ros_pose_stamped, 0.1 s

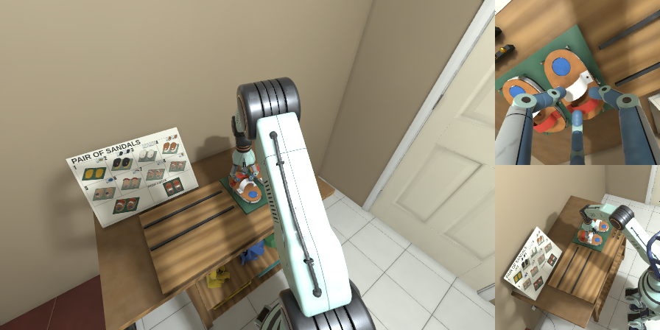R 420 -358 124, -1 0 -100, 98 19 -1, 41, tips 0 -28 147, 25 14 146, -25 14 147. Base. Camera 23 142 737, 46 -61 -65, -80 -60 0
pose: {position: {x: 0.4195, y: -0.3577, z: 0.1242}, orientation: {x: -0.637, y: -0.771, z: 0.003, w: 0.002}}
gripper: {position: 0.0409}
thumb: {thumb_x: 0.0000, thumb_y: -0.0285, thumb_z: 0.1468}
index: {index_x: 0.0245, index_y: 0.0140, index_z: 0.1464}
middle: {middle_x: -0.0249, middle_y: 0.0141, middle_z: 0.1474}
base: {forward: 0.0000, left: 0.0000, turn_left: 0.000}

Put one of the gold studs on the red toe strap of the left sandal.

pose: {position: {x: 0.4195, y: -0.3576, z: 0.1240}, orientation: {x: -0.636, y: -0.771, z: 0.003, w: 0.002}}
gripper: {position: 0.0405}
thumb: {thumb_x: 0.0000, thumb_y: -0.0283, thumb_z: 0.1467}
index: {index_x: 0.0241, index_y: 0.0144, index_z: 0.1461}
middle: {middle_x: -0.0244, middle_y: 0.0144, middle_z: 0.1473}
base: {forward: -0.0011, left: -0.0025, turn_left: 0.000}
